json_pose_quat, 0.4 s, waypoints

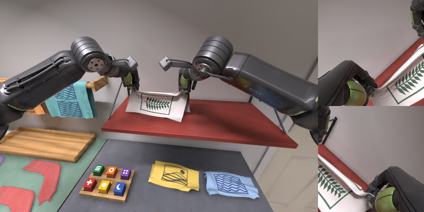R 583 -14 458, 33 7 -94, 92 19 34, 0, tips 16 44 122, 19 58 125, 4 58 124, -13 54 121, -28 55 109. L 582 180 459, 34 -8 -94, -92 20 -35, 0, tips 12 -49 121, 21 -55 126, 3 -54 125, -13 -49 122, -28 -50 109. Base. Head 8 28. Camera 115 14 642, 87 12 -47, 14 -99 0
{"right": {"position": [0.583, -0.014, 0.458], "rotation": [0.106, 0.622, 0.765, 0.133], "gripper": 0.000, "thumb": [0.016, 0.044, 0.122], "index": [0.019, 0.058, 0.125], "middle": [0.004, 0.058, 0.124], "ring": [-0.013, 0.054, 0.121], "little": [-0.028, 0.055, 0.109]}, "left": {"position": [0.582, 0.180, 0.459], "rotation": [0.111, -0.618, 0.766, -0.138], "gripper": 0.000, "thumb": [0.012, -0.049, 0.121], "index": [0.021, -0.055, 0.126], "middle": [0.003, -0.054, 0.125], "ring": [-0.013, -0.049, 0.122], "little": [-0.028, -0.050, 0.109]}, "base": [0.000, 0.000, 0.000], "head": [0.138, 0.491]}

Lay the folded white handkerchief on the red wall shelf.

{"right": {"position": [0.656, -0.013, 0.409], "rotation": [0.100, 0.622, 0.766, 0.124], "thumb": [0.019, 0.065, 0.111], "index": [0.020, 0.043, 0.119], "middle": [0.004, 0.052, 0.121], "ring": [-0.013, 0.054, 0.122], "little": [-0.028, 0.056, 0.109]}, "left": {"position": [0.657, 0.179, 0.410], "rotation": [0.106, -0.618, 0.768, -0.127], "thumb": [0.019, -0.068, 0.110], "index": [0.020, -0.037, 0.118], "middle": [0.004, -0.047, 0.121], "ring": [-0.013, -0.049, 0.121], "little": [-0.028, -0.051, 0.109]}}
